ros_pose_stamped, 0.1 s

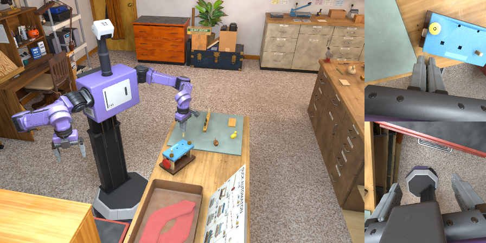R 418 -481 333, 0 0 -100, -57 -82 0, 94. L 539 138 198, -1 1 -100, 4 -100 -1, 7. Base. Camera 1397 -844 1130, -55 62 -56, 75 66 -1
right_pose: {position: {x: 0.4181, y: -0.4813, z: 0.3329}, orientation: {x: -0.955, y: 0.298, z: 0.000, w: 0.001}}
right_gripper: {position: 0.0940}
left_pose: {position: {x: 0.5391, y: 0.1378, z: 0.1980}, orientation: {x: -1.000, y: -0.019, z: 0.003, w: 0.007}}
left_gripper: {position: 0.0069}
base: {forward: 0.0000, left: 0.0000, turn_left: 0.000}

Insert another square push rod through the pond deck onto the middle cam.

right_pose: {position: {x: 0.4181, y: -0.4814, z: 0.3330}, orientation: {x: -0.955, y: 0.298, z: 0.000, w: 0.001}}
left_pose: {position: {x: 0.5538, y: 0.0861, z: 0.2079}, orientation: {x: -1.000, y: 0.003, z: 0.000, w: 0.002}}
left_gripper: {position: 0.0000}
